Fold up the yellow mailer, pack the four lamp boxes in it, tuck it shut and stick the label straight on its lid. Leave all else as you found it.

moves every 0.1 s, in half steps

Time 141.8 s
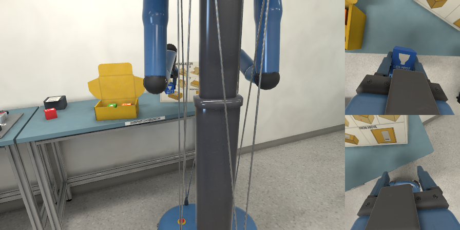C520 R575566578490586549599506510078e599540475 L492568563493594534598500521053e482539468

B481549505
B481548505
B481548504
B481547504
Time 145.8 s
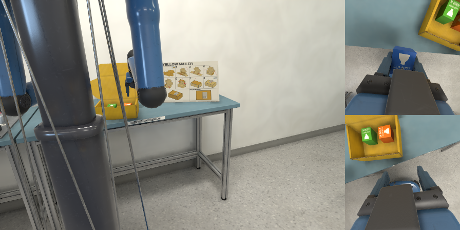C520 R450566528486586548598506517078e482540428 L376570517492594532597500525053e366541421

L561514594496510499500
L564514596496512499500
L566514598494512498500
L565512595496512499500
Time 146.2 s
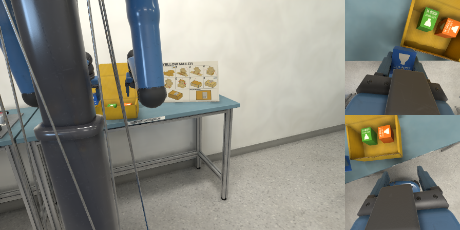C520 R450566529486586548598506517078e482540428 L390574539494596528599501516053e372541446

L561512591497512498500
L556512585497510498500
L542508563498508499500
L528504539498506499500
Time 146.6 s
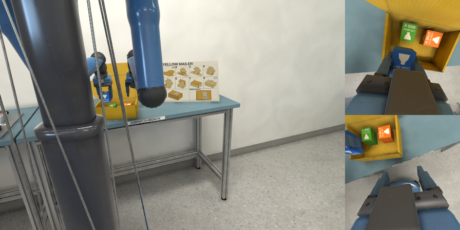C520 R450566529486586548598506517078e482540428 L400576554497597526600501510053e378537464

L514502518
hold
hold
hold
